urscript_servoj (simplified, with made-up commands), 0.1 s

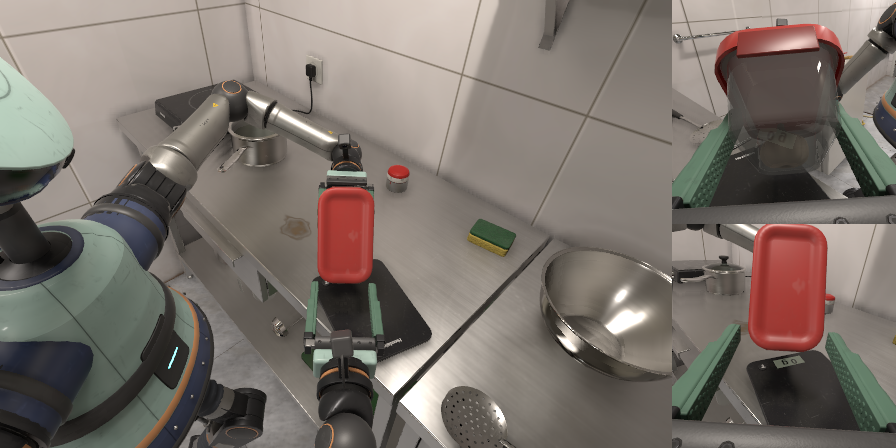R joints 36 11 -28 108 -89 65 -38, 400 91 155, -4 100 -7, 100 4 -1, 80. L joints -44 107 28 97 14 74 -109, 398 229 178, 1 -100 -3, -100 -1 0, 78. Torso joints 292. Camera 393 -276 622, -2 75 -66, 100 5 3
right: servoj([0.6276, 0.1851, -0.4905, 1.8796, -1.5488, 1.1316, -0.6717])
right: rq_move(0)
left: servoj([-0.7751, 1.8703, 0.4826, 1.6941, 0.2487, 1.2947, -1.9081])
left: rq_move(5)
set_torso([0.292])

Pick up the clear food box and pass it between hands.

right: servoj([0.5623, 0.1410, -0.4484, 1.8132, -1.4476, 1.1099, -0.8266])
left: servoj([-0.8370, 1.8830, 0.5319, 1.7042, 0.3716, 1.3002, -1.9644])
left: rq_move(35)
